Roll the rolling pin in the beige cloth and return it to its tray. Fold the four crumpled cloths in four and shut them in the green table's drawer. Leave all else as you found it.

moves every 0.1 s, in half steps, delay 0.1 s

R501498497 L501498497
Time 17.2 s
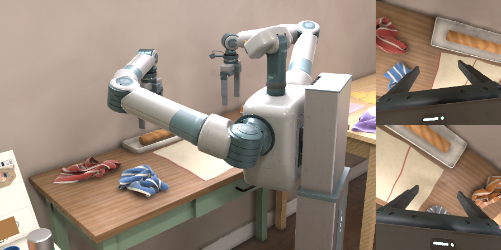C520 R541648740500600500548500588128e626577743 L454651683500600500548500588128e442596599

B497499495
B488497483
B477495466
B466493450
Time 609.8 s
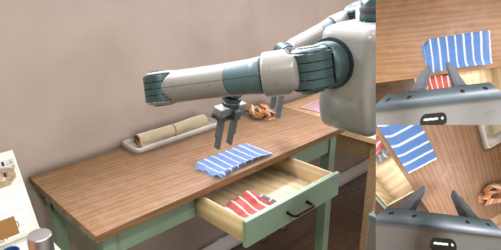C520 R586653709491599510498489599087e670554712 L524661641485597518577500563051e475583568

R534482579500530506500 L514500531492500494500e517492539
R530484579501530508506 L515500533494500496500
R529484581501530508500 L513500534494500496500
R527484582501530508505 L512502532494500494503
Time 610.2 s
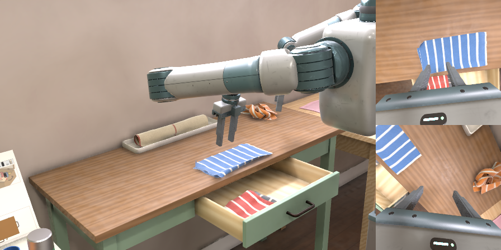C520 R591650722489599511516490598098e679554711 L526661646489599513577500563051e478582575

R524484585502530508500 L512502532494500494500
R522484585502530508506e512502498 L514504531494500494500
R520486586502530508500e502498499 L514504531494500494500
R518486587501530508505 L514506531494500494500
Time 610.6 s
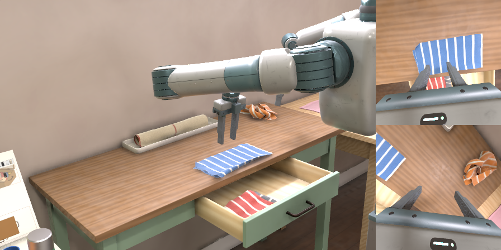C520 R595648736487598514533491594109e684555710 L529662652493599509577500563054e481582580

R517488589501530508500 L514508529494500496500
R517488589501530508506 L514510529494500496500
R515490590502530508500 L516514529494500496500
R515490590502530508505 L516516530494500494503
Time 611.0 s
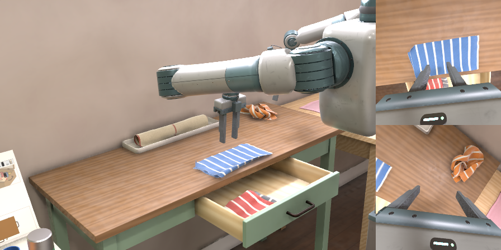C520 R598647751485598516548494587120e684555710 L531663657496600505577500563054e484583586

R513492592502530508500 L518518530494500494500
R512494589502528506500 L518518528494500494500
R508496563501520504500 L513514519
R505496534 L507506508497500499500
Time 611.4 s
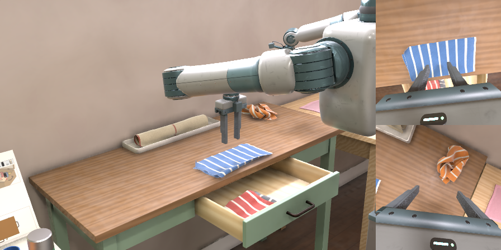C520 R600646766484597519562496578125e682558711 L534666663499600501577500563057e488586591

hold
L501498496
hold
hold
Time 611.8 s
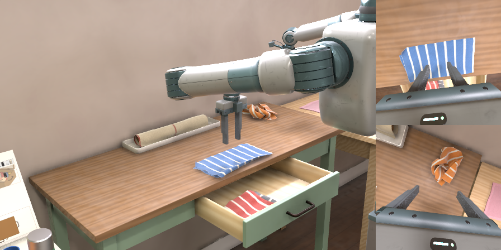C520 R601646771484597520566496575125e681558711 L534667664500600500577500563057e490586593

hold
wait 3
R498496494 L498498494
R498496494
R498496494
